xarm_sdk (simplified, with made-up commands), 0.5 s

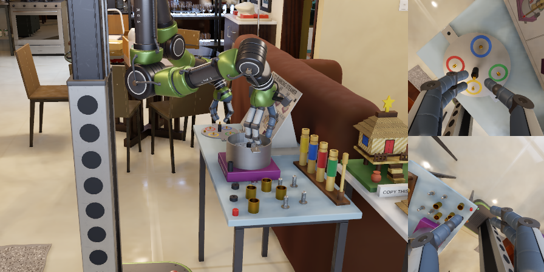R 382 -363 1062, 0 0 -100, -71 -71 0, 50, tips 0 -34 145, 12 33 147, -12 33 147. L 387 512 831, -5 4 -100, 81 -59 -6, 28, tips 0 23 145, 12 -22 147, -12 -22 147. Base. Camera 103 -1559 1501, 9 94 -34, 100 -9 1
right.set_servo_cartesian([381.8, -362.7, 1062.1, 179.9, 0.0, -45.1])
right.set_gripper_position(335)
right.move_thumb(0.0, -33.9, 145.4)
right.move_index(11.5, 32.9, 146.7)
right.move_middle(-11.5, 32.9, 146.7)
left.set_servo_cartesian([386.5, 512.2, 831.2, -176.4, -0.1, 53.9])
left.set_gripper_position(191)
left.move_thumb(0.0, 23.5, 145.2)
left.move_index(11.5, -21.6, 146.6)
left.move_middle(-11.5, -22.2, 146.6)
base.move(0.0, 0.0, 0.0)

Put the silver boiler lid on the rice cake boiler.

right.set_servo_cartesian([382.0, -362.4, 1062.2, 179.8, 0.0, -45.1])
right.set_gripper_position(336)
right.move_thumb(0.0, -33.5, 145.5)
right.move_index(11.5, 32.8, 147.2)
right.move_middle(-11.5, 32.8, 147.2)
left.set_servo_cartesian([386.4, 512.5, 792.2, -176.4, -0.1, 53.8])
left.set_gripper_position(83)
left.move_thumb(0.0, 15.9, 145.2)
left.move_index(11.5, -12.4, 146.7)
left.move_middle(-11.5, -12.9, 146.6)
base.move(0.1, -0.1, 0.0)
